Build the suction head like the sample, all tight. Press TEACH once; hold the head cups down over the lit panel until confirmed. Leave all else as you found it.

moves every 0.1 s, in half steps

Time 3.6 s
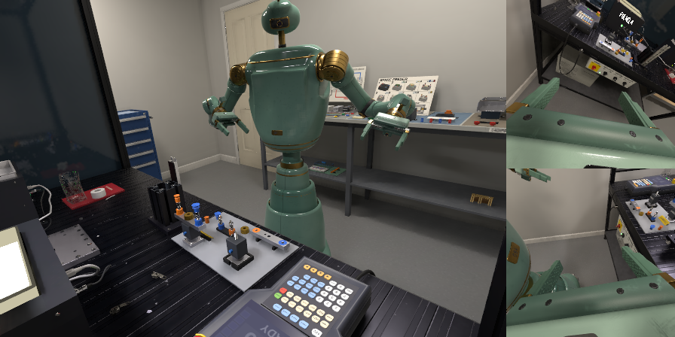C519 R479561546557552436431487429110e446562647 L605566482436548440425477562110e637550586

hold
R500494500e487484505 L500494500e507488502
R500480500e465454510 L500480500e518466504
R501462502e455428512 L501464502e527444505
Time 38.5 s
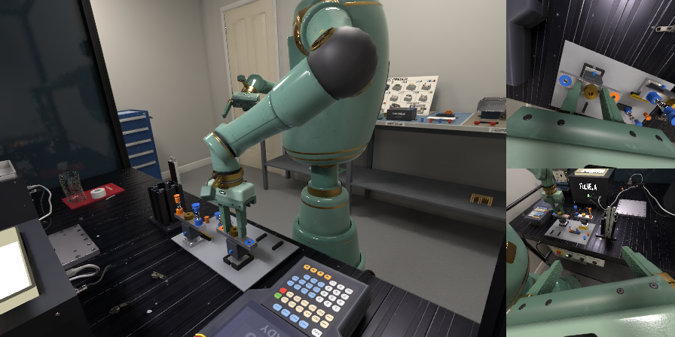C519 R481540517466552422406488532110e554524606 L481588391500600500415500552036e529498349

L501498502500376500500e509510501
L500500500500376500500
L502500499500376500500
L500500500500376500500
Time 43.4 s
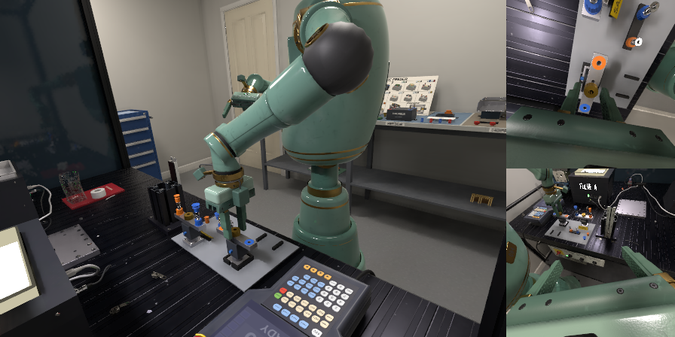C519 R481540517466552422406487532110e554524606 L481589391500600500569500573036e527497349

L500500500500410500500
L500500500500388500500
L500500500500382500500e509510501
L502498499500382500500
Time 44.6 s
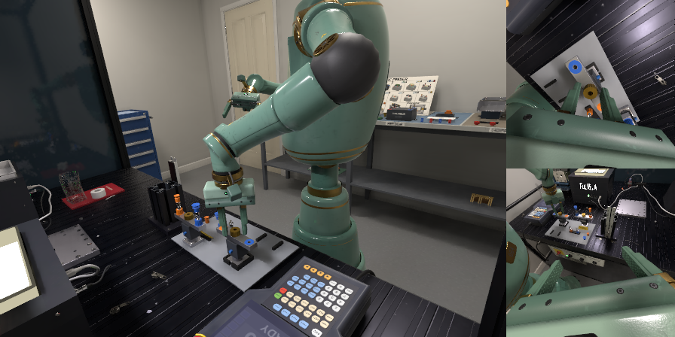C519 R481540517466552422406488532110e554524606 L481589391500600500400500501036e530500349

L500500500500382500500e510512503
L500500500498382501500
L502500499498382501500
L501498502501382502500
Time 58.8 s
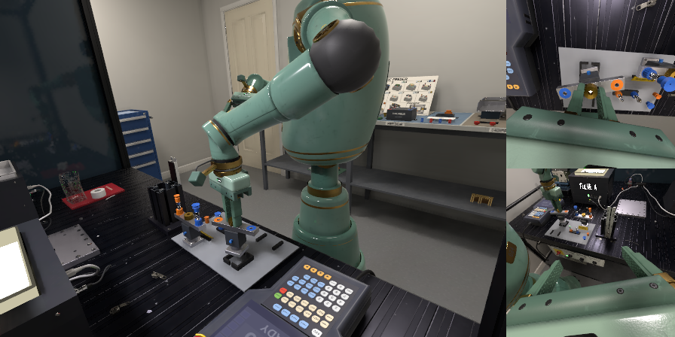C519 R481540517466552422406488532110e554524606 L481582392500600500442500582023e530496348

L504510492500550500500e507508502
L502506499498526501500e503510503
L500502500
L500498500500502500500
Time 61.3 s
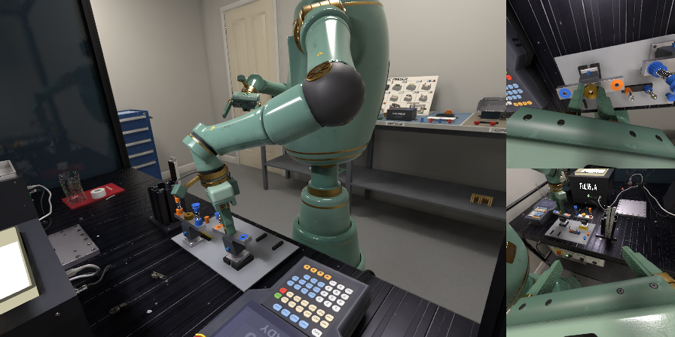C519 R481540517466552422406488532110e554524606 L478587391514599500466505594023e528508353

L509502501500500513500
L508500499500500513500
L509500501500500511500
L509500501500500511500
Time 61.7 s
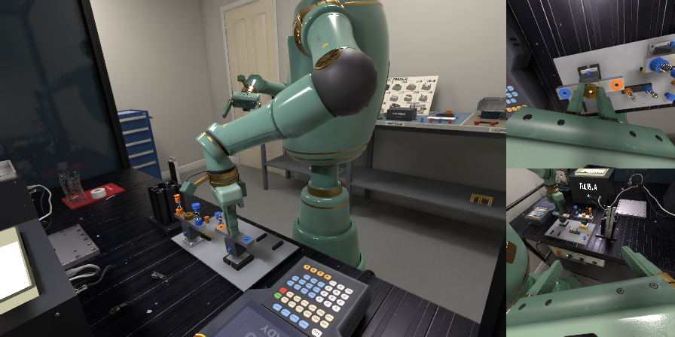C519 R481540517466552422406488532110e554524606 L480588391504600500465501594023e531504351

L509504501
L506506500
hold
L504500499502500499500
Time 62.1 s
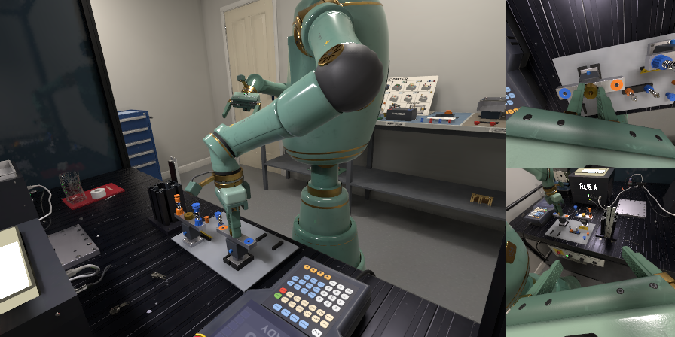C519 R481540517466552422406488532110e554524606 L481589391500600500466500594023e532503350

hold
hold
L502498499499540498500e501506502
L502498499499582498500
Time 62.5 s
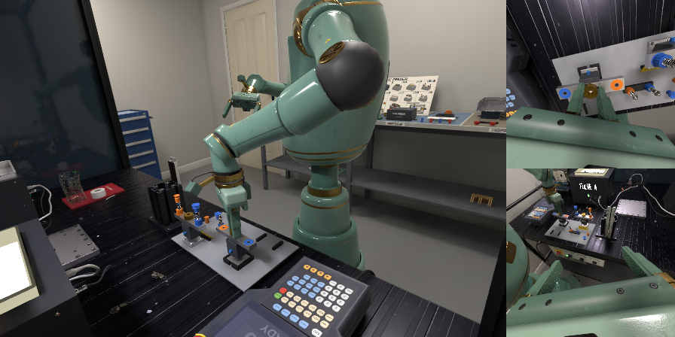C519 R481540517466552422406488532110e554524606 L481589391500600501475499597024e532503350

L502498499500602500500
L499498498500604500500
L499498498500604500500
L499498498500596500500
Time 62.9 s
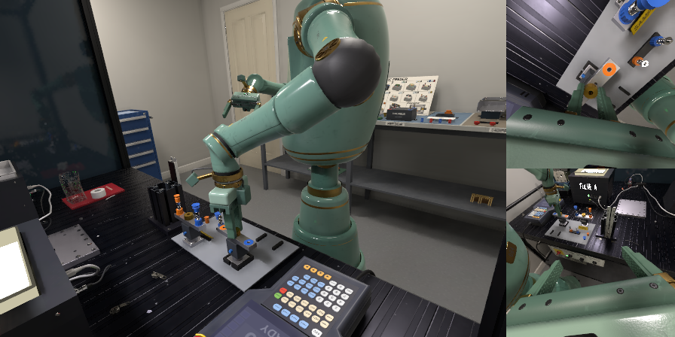C519 R481540517466552422406487532110e554524606 L481589391501600500545499589025e531501350

L499498498500562500500
L499498498500526500500
hold
hold
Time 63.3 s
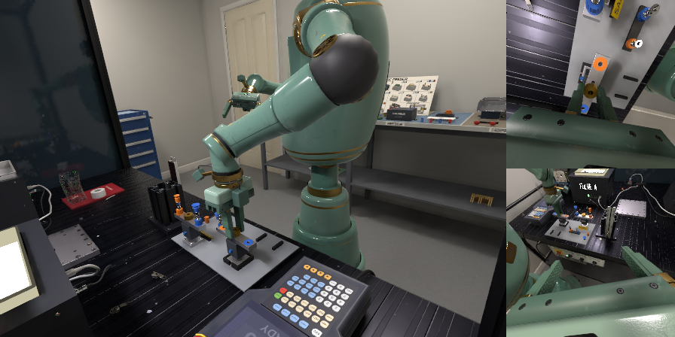C519 R481540517466552422406487532110e554524606 L481589391501600501568499573024e530500350

L500500500498514501500
L500500500500526500500
L500500500500522500500
hold
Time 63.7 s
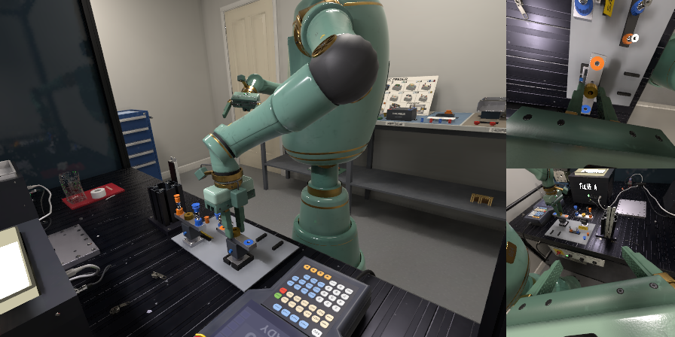C519 R481540517466552422406487532110e554524606 L481589391501600500576499565024e530500350

hold
L501502497501502502515
L501502497501502502513
L500500500
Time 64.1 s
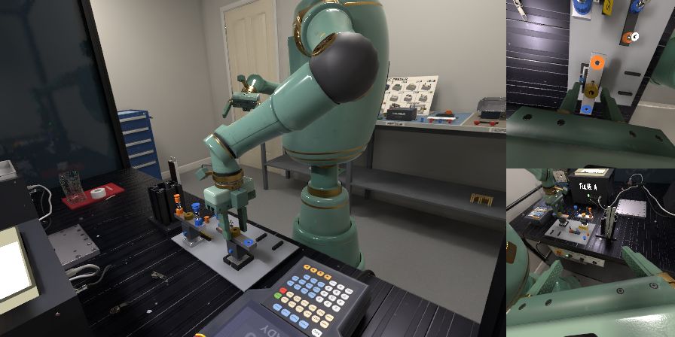C519 R481540517466552422406488532110e554524606 L481589391500600501577499564038e530500349

hold
L501496502
L502488499
L500478500498496501500
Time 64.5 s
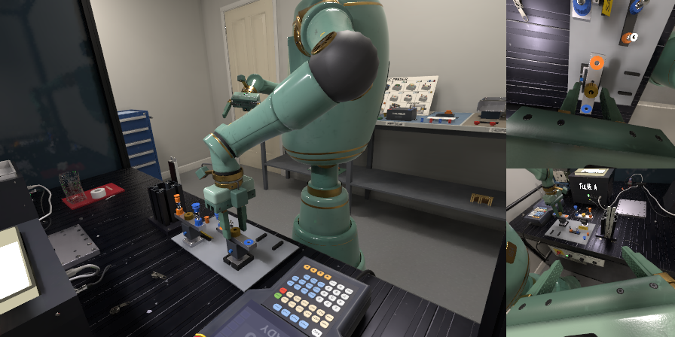C519 R481540517466552422406488532110e554524606 L481588391500600501577500564036e529499349

L499476504498476501500
L497480510500450500500e502500499
L496486518502424499500
L497492529500404500497
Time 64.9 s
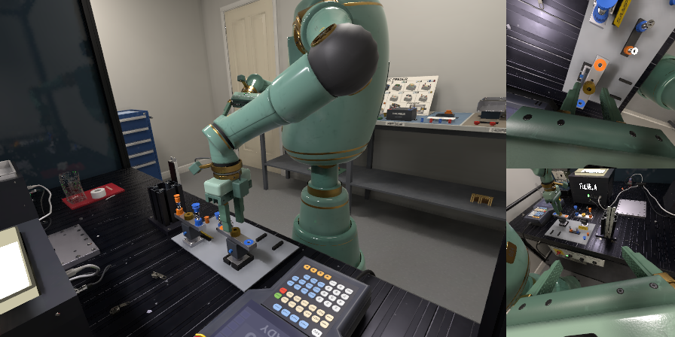C519 R481540517466552422406488532110e554524606 L481584393500600500553500585036e529498349

L495496534500394500500
L494500536500390500500
L494502536500390500500e502556523
L494504536500390500500e502556525
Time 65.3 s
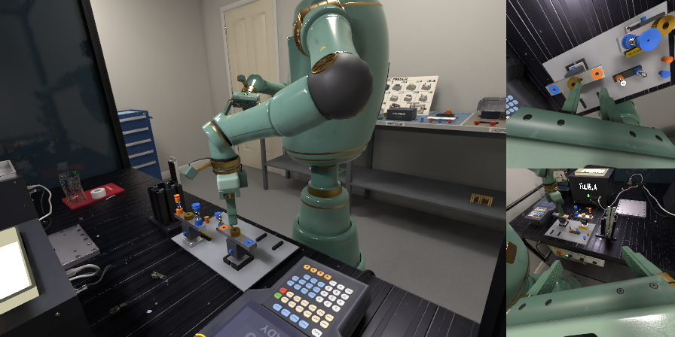C519 R481540517466552422406487532110e554524606 L479584400500600500478500598033e530508352

L493506534500390500500e498550524
L493506534500390500500e494546525
L493508534500392500500e495546527
L493508534498392501500e495544529
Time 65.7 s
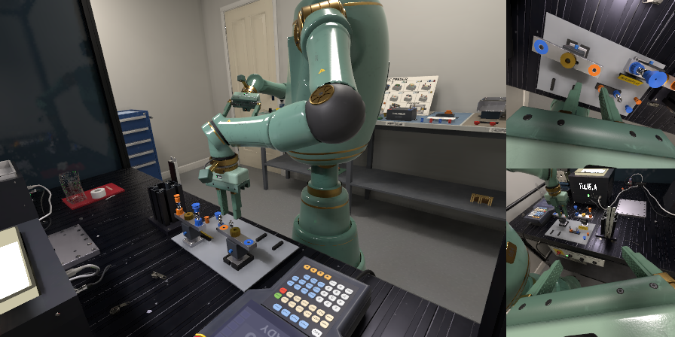C519 R481540517466552422406488532110e554524606 L478585406500600500421500561033e529518357

L495510534498390501500e494544530
L495512534500390500497e496542531
L494516532500390500500e499542532
L494518530500390500500e499540534
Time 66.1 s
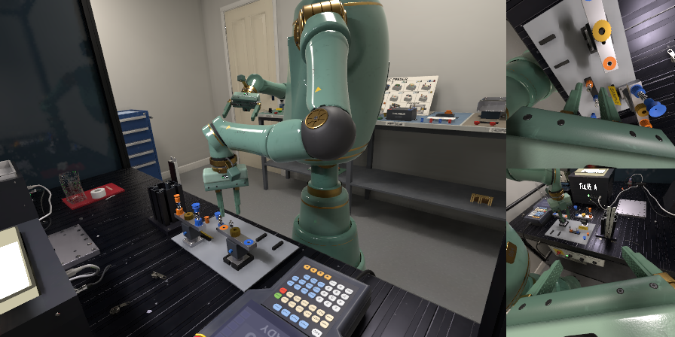C519 R481540517466552422406488532110e554524606 L476587413500600500401500487030e528527364

L497522527500394500500e504538535
L497524522500400500500e507536531
L498522513500422500500e509528525
L500518506500448500500e508518516
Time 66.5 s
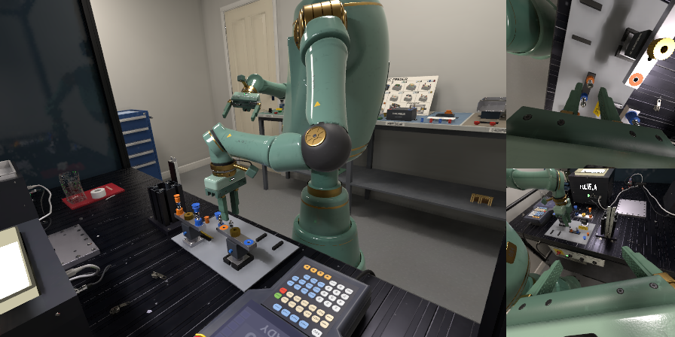C519 R481540517466552422406488532110e554524606 L476592418500600500435500424030e529534370

L501510502500474500500
hold
hold
L500498500
hold
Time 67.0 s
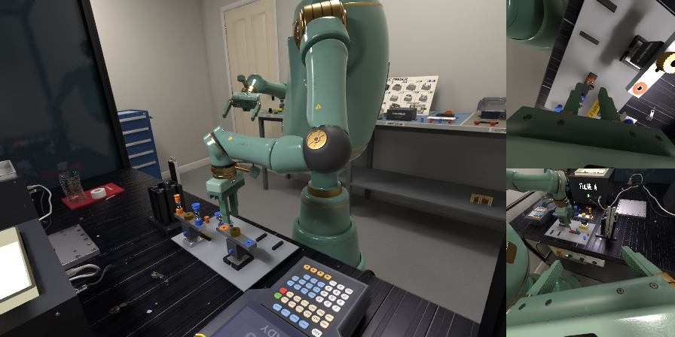C519 R481540517466552422406488532110e554524606 L475594419500600500449500414030e530535371

hold
L500514500
L500528500
L500540500
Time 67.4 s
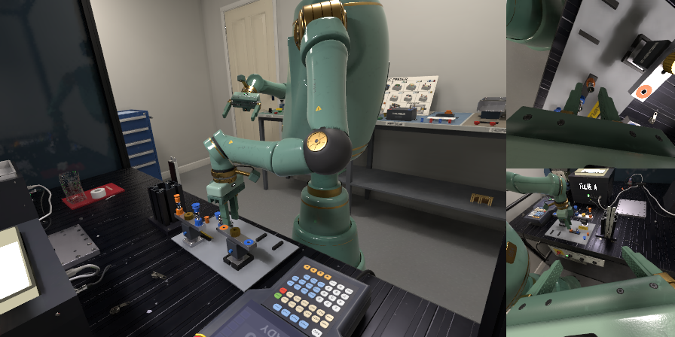C519 R481540517466552422406488532110e554524606 L475598419500600500449501414030e530536372

L500542500
L502538499
L502530499
L502516499
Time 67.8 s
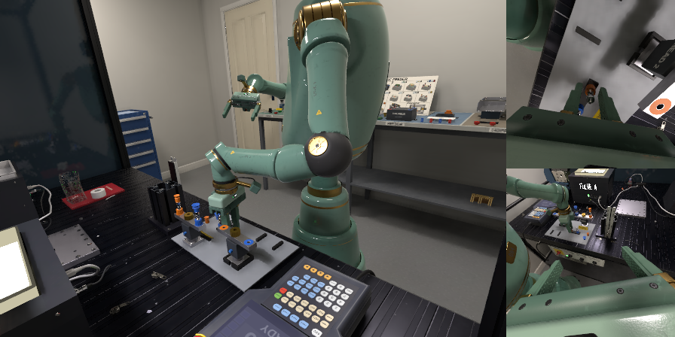C519 R481540517466552422406488532110e554524606 L475605419501600500449501414030e532538375

L500506500
L500500500
L500498500500500500470
L500498500
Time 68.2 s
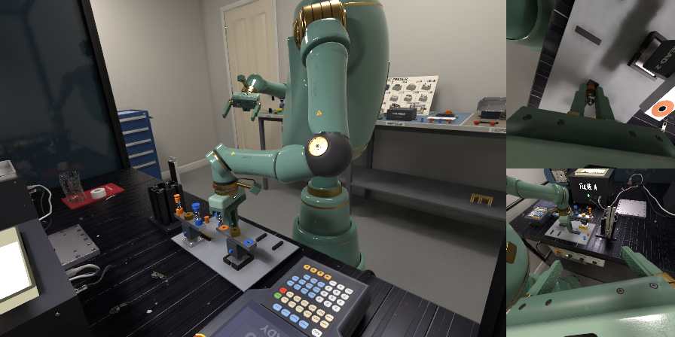C519 R481540517466552422406487532110e554524606 L475605419501600500449501414017e532538375

hold
hold
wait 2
L500488500
L500478500500496500500
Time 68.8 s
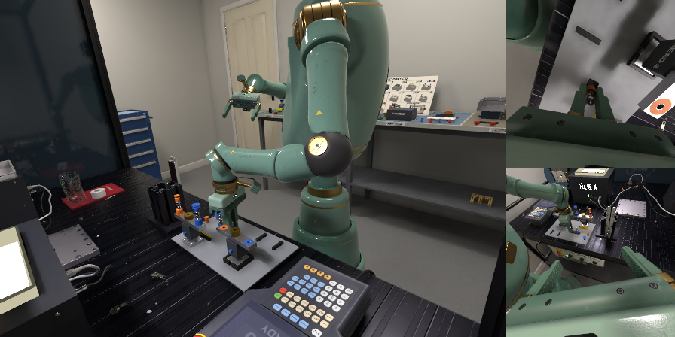C519 R481540517466552422406488532110e554524606 L475604419500600500449501414017e532538375

L499470498498474501500
L500466494498446501500e509502501
L500456487500418500500e515502499
L498450482500398500500e513498495
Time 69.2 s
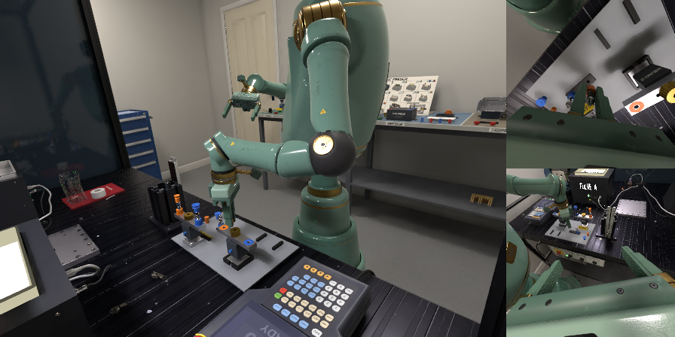C519 R481540517466552422406488532110e554524606 L475596417500600500491500400017e533538374

L497448473500388500500e509492490
L496450465500384500500e508488487
L495456457499384498500e509486482
L494462453499384498500e506482481
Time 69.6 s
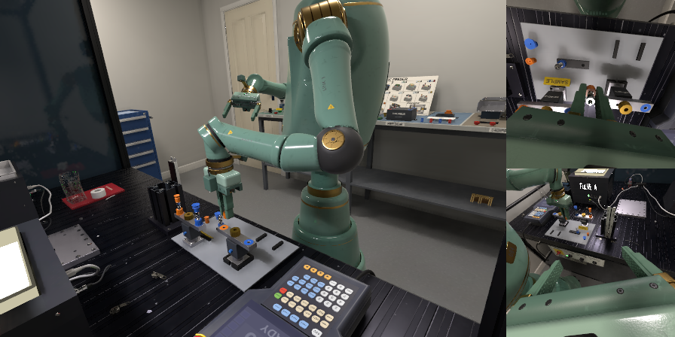C519 R481540517466552422406488532110e554524606 L474586409500600500568500426017e535536371

L495470451497388499500e508482480
L495478451498394501500e510484481
L495496462498416501500e512494492
L498510477500442500500
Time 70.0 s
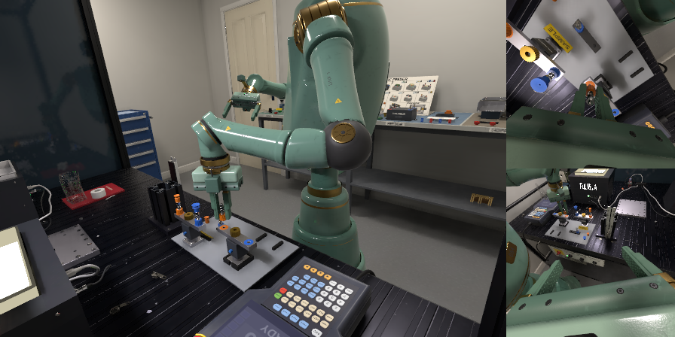C519 R481540517466552422406488532110e554524606 L473583401500600500599500485017e537533368

L499510490500470500500
L499504498
hold
hold
L501506497
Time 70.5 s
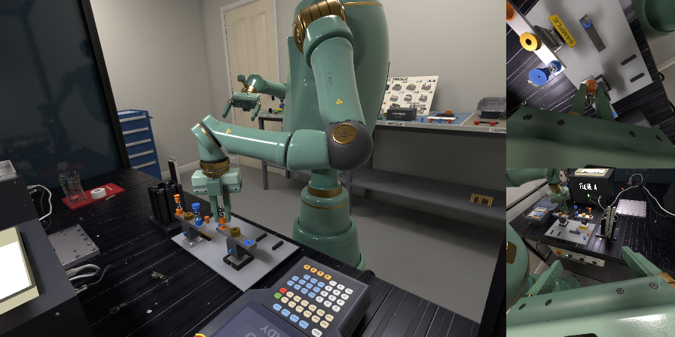C519 R481540517466552422406487532110e554524606 L473584400500600500600500493017e538533369

L501512496
L501512497
L502510499
L500508500
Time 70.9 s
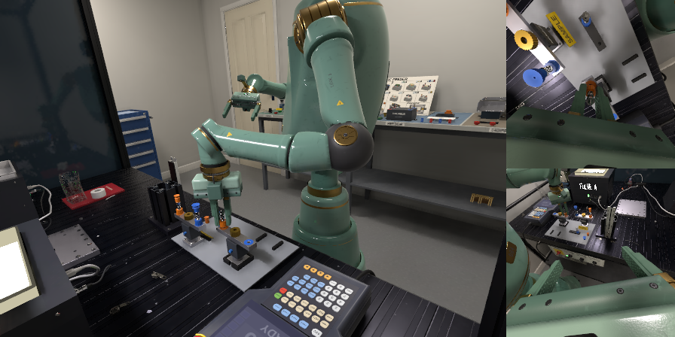C519 R481540517466552422406488532110e554524606 L473587399500600500600500493017e539534370

L500506500500508500500
L500504500500550500500e499498498
L500504500500596500500
L500504500500620500500e495488487
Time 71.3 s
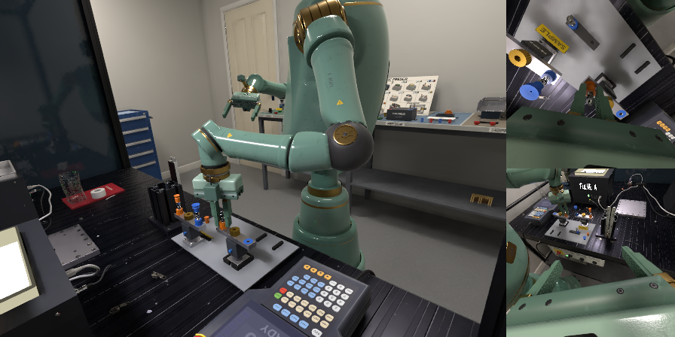C519 R482540518466552422406487532110e554524606 L473587400500600500596500471017e538533369

L501504497500624500500
L501502497500626500500e495486487
L502502499500626500500
L500502500502626499500e492488490
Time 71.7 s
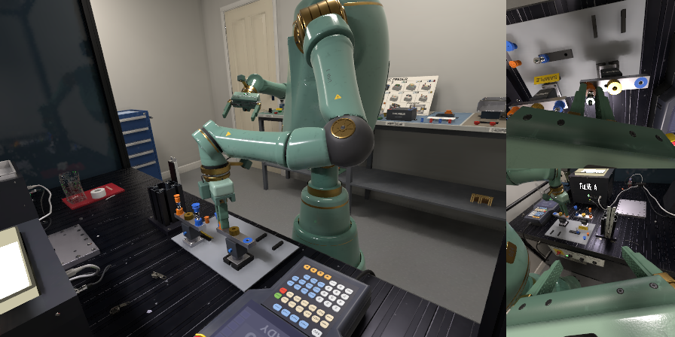C519 R481540517466552422406487532110e554524606 L473587399500600500538500407017e537530366

L500502500499626498500
L500502500500626500500e492488490
L502502499500624500500
L502502499500624500500e494486489
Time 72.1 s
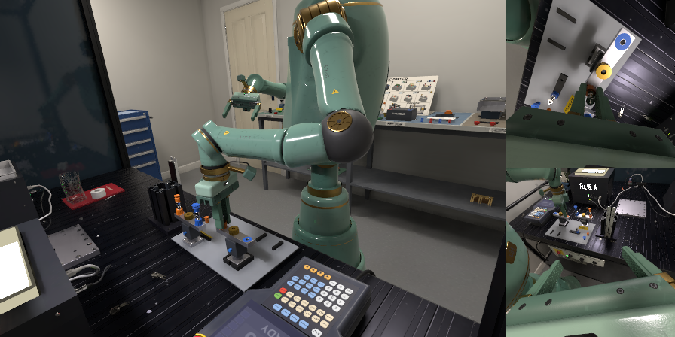C519 R481540517466552422406488532110e554524606 L473588400500600500442500419017e535527363

L500502500500626500500
L500502500500626500500e493488492
L499502498500626500500
L500502500500624500500e494490494
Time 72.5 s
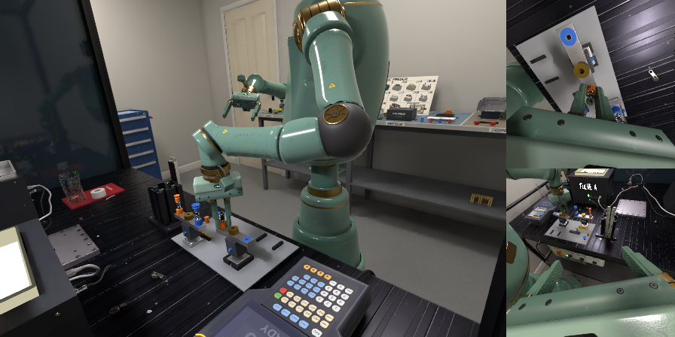C519 R481540517466552422406487532110e554524606 L473588400500600500400500495017e534524361

L502502499500624500500
L501502497500624500500e494490494
L501502497500624500500
L500502500500624500500e494490494
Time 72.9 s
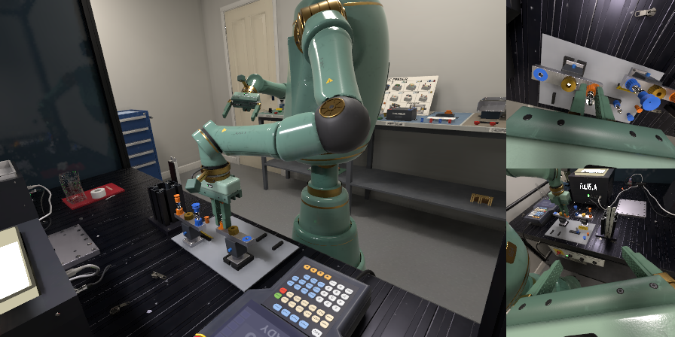C519 R482540517466552422406488532110e554524606 L473588400500600500433500575017e532521359

L500502500500624500500
L500502500500624500500e494490496
L499502498500616500514
L501502497500576500513
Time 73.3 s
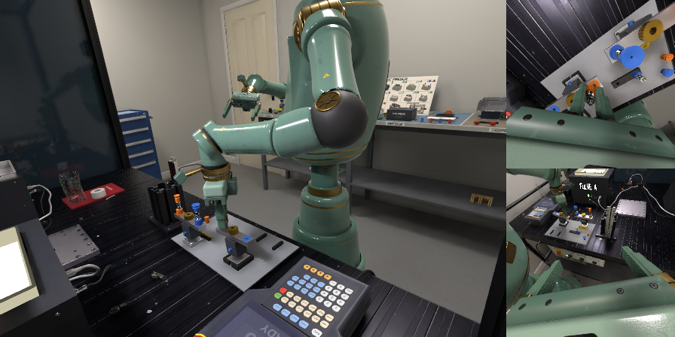C519 R481540517466552422406487532110e554524606 L473588400500600500515500599031e531519358

hold
L500498500
L500498500500492500500
L500498500500450500500e504510505
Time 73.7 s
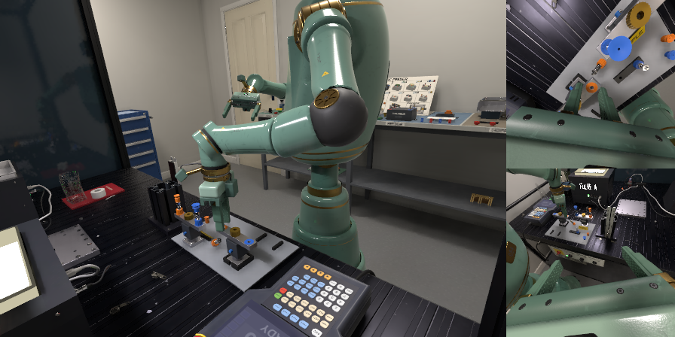C519 R481540517466552422406488532110e554524606 L473588399500600500526500597030e530518358

L500500500500404500500
L501500502500380500500e507514508
L501500502500376500500
L500500500500376500500e507514508
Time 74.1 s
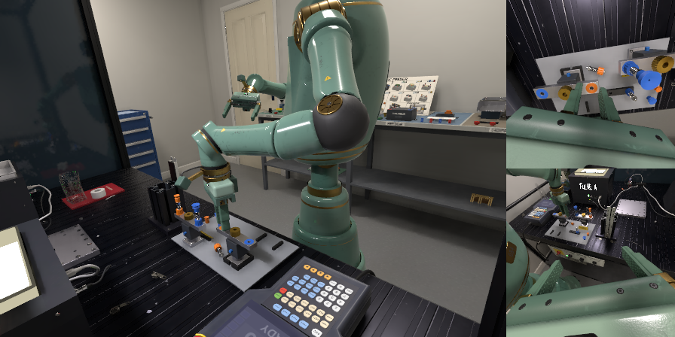C519 R481540517466552422406487532110e554524606 L473588400500600500451500587030e532521359

L502500499500376500500
L502500499500376500500e508516510
L500498500500376500500
L501500502500376500500e506516511
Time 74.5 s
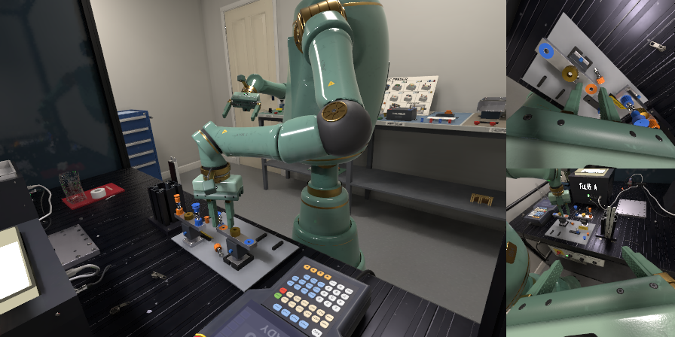C519 R481540517466552422406488532110e554524606 L473588399500600500404500527030e534524361

L500498500497376499500
L500500500499376498500e507516513
L500500500500376500500
L502500499500376500500e511516513
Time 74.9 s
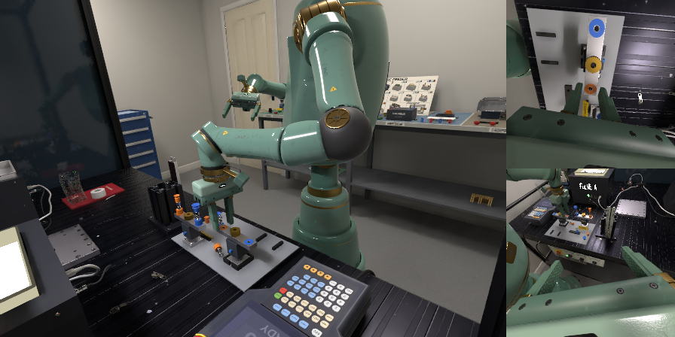C519 R481540517466552422406487532110e554524606 L473588399500600500425500434030e535526363

L502498499498376501500
L500498500498376501500e507516513
L500500500500376500500
L501500502500376500500e507516514
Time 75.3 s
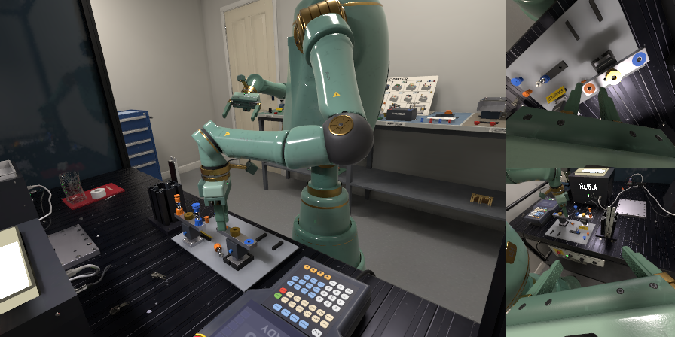C519 R481540517466552422406488532110e554524606 L473588399500600500505500400030e537529365

L500500500500376500500
L500500500500376500500e508518516
L502500499500376500500
L503500501500376500500e508516516
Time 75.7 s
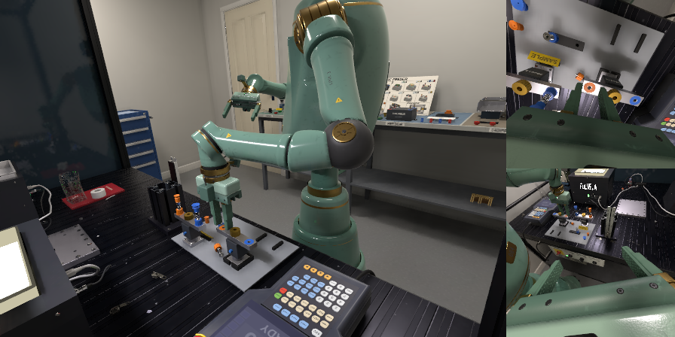C519 R481540517466552422406488532110e554524606 L473588399500600500574500433030e538533368

L500498500498384501470
L500498500498426501500
L500498500500470500500
hold
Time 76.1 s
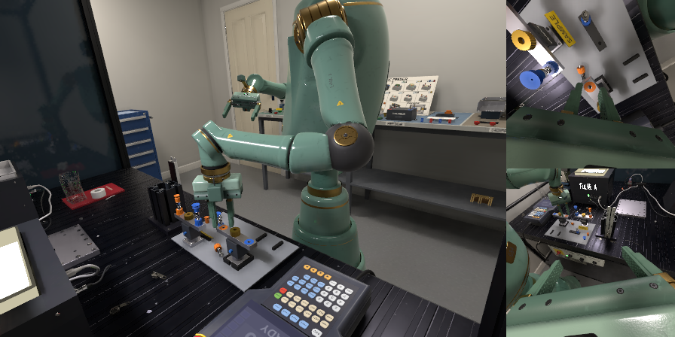C519 R481540517466552422406487532110e554524606 L473588399500600500600500493030e539534370

hold
hold
hold
hold
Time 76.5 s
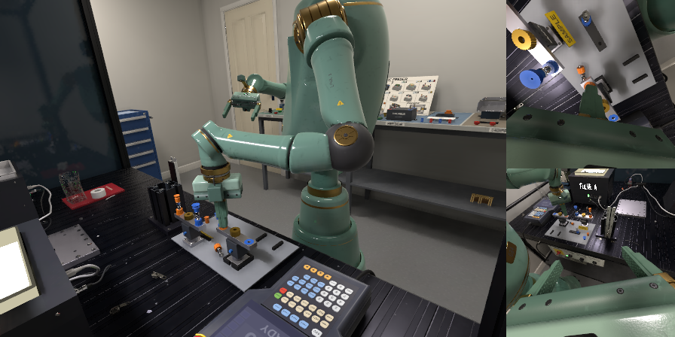C519 R481540517466552422406488532110e554524606 L473588399500600500600500494000e539534370

L500500500500508500500
L500500500500548500500e499500498
L500500500500590500500
L500500500500612500500e493488487
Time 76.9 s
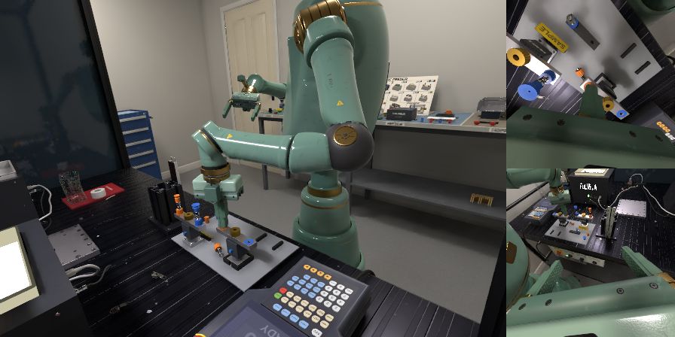C519 R481540517466552422406488532110e554524606 L473588399500600500596500472000e539534369

L500498500500618500500
L500500500502618499500e493486487
L500500500502618499500
L500500500500618500500e494488489
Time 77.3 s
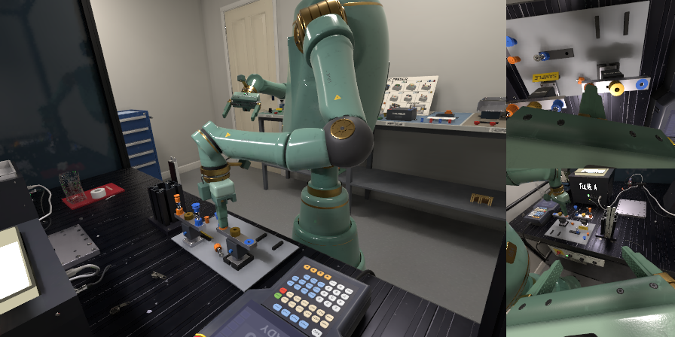C519 R481540517466552422406487532110e554524606 L473588400500600500533500406000e537530366

L502498499500618500500
L500498500500618500500e494488489
L500498500500618500500
L500500500502618499500e493488492
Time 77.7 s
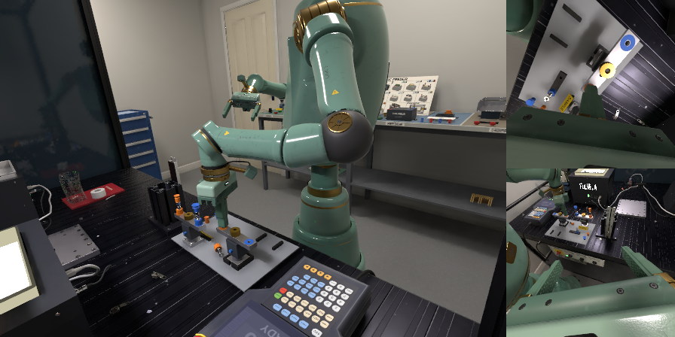C519 R481540517466552422406488532110e554524606 L473588400500600500450500413000e536527363

L500500500502616499500
L500500500500616500500
L500500500500618500500e493488492
L500498500500618500500
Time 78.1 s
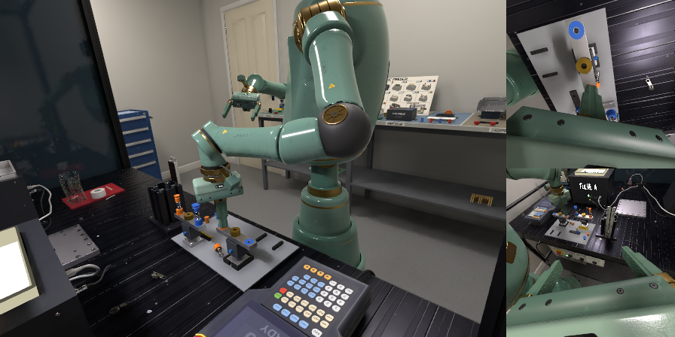C519 R481540517466552422406487532110e554524606 L473588399500600500402500479000e534524361

L502500499500618500500e495490493
L499500498500618500500
L500500500502618499500e495490493
L500498500502618499500
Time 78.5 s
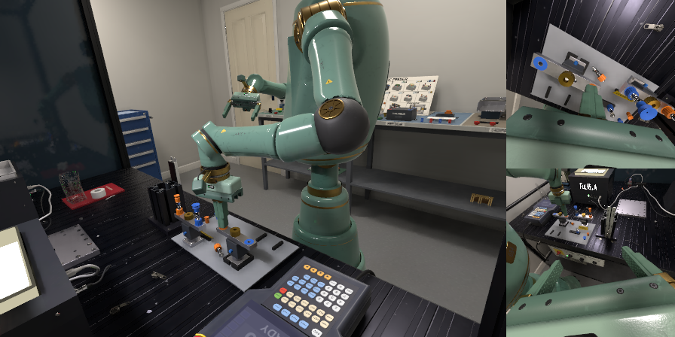C519 R481540517466552422406488532110e554524606 L473588399500600500414500551000e532522360

L500498500500618500500
L500498500501618502500e495490493
L500500500502616499500
L502500499502616499500
